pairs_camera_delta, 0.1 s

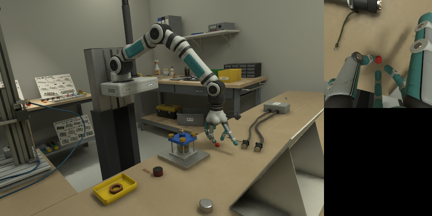R 273 152 1038, 8 97 25, -98 13 -17, 33, tips 0 -25 147, 113 -37 129, 15 20 147, -14 20 146, -113 -37 129. Camera 465, -8 -97 -25

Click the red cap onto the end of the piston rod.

position x=+2 y=+19 z=+4 rotation rx=-0.1 ry=+0.0 rz=-0.1 grip=-1 thumb thumb_x=+0 thumb_y=+2 thumb_z=+0 index index_x=+0 index_y=+0 index_z=+0 middle middle_x=-1 middle_y=-1 middle_z=+0 ring ring_x=+1 ring_y=+0 ring_z=+0 little little_x=+0 little_y=+0 little_z=+0
